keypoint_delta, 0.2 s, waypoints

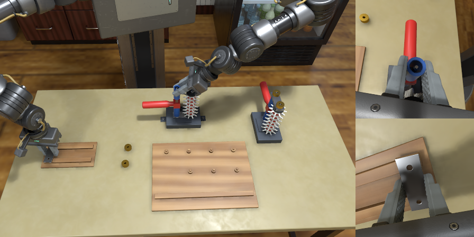R -430 889 523, 0 100 0, -100 0 6, 27. L 9 743 686, -70 71 7, 9 0 100, 20. Base. Camera 1672, 1 80 60, 100 -2 0

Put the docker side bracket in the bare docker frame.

R500500500475500502525500498 L500519500498500479502500520 B500500500
